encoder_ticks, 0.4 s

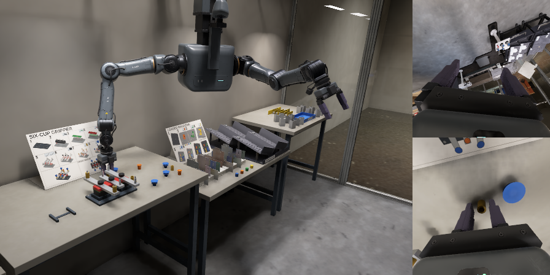R joints 13 87 -84 86 -19 1 59, 146 -626 876, 0 0 -100, -50 87 0, 36. L joints 78 8 -22 37 -18 -87 21, 807 307 1357, 43 37 -83, -9 93 36, 94. Torso joints 632. Base. Camera 1877 -743 1658, -88 36 -31, 36 93 5
2197,3041,1092,3021,1832,2063,2722,36,2933,2140,1795,2472,1843,1054,2286,94,632,0,0,2048

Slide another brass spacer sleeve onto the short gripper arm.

2197,3041,1092,3021,1832,2064,2722,0,2933,2140,1795,2472,1843,1054,2286,94,632,0,0,2048
